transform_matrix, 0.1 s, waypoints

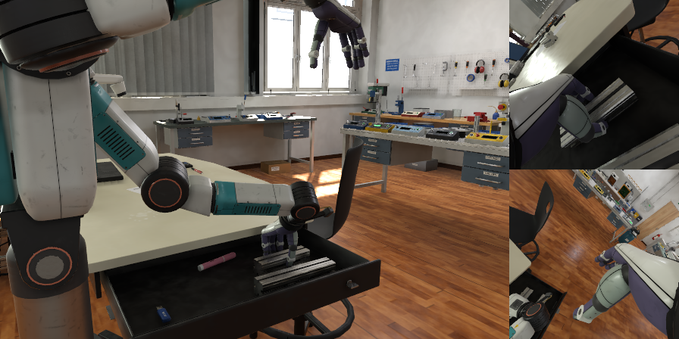R 603 81 534, 0 0 -100, 100 0 0, 93, tips 15 -10 122, 21 103 119, 4 105 123, -13 105 119, -28 101 98. L 551 198 26, 0 0 -100, -3 -100 0, 35, tips 16 -18 122, 20 -68 123, 4 -68 123, -12 -68 119, -27 -65 108. Camera -1 -592 477, 50 84 -21, 86 -51 0
right matrix: -0.001 1.000 -0.001 0.603 1.000 0.001 0.000 0.081 0.000 -0.001 -1.000 0.534; gripper: 0.093; thumb: 0.015 -0.010 0.122; index: 0.021 0.103 0.119; middle: 0.004 0.105 0.123; ring: -0.013 0.105 0.119; little: -0.028 0.101 0.098
left matrix: 1.000 -0.029 0.004 0.551 -0.029 -1.000 -0.002 0.198 0.004 0.002 -1.000 0.026; gripper: 0.035; thumb: 0.016 -0.018 0.122; index: 0.020 -0.068 0.123; middle: 0.004 -0.068 0.123; ring: -0.012 -0.068 0.119; little: -0.027 -0.065 0.108

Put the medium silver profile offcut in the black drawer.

right matrix: 0.000 1.000 0.000 0.603 1.000 0.000 0.000 0.082 0.000 0.000 -1.000 0.534
left matrix: 1.000 -0.029 0.003 0.551 -0.029 -1.000 -0.002 0.198 0.003 0.002 -1.000 0.024; thumb: 0.015 -0.018 0.122; index: 0.020 -0.069 0.123; middle: 0.004 -0.069 0.123; ring: -0.012 -0.069 0.119; little: -0.027 -0.066 0.108
